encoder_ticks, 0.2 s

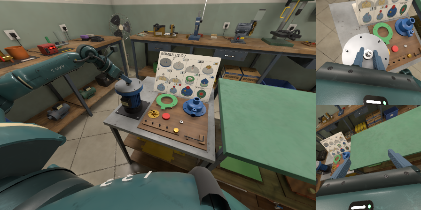R joints 104 121 -37 112 -63 92 10, 214 -502 483, 86 4 -50, -4 -99 -14, 110. L joints 72 77 -63 101 -87 60 -8, 533 361 212, 56 -33 -76, -50 -86 0, 26. Torso joints 323. Base. Head 20 42. Camera 107 29 497, 69 26 -68, 35 -94 0
3232,3423,1629,3317,1328,3099,2161,110,2867,2921,1329,3195,1063,2728,1953,26,323,0,0,2048,2279,2531

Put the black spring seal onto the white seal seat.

3232,3423,1629,3317,1328,3099,2161,110,2863,2922,1328,3195,1062,2722,1952,0,323,0,0,2048,2278,2531
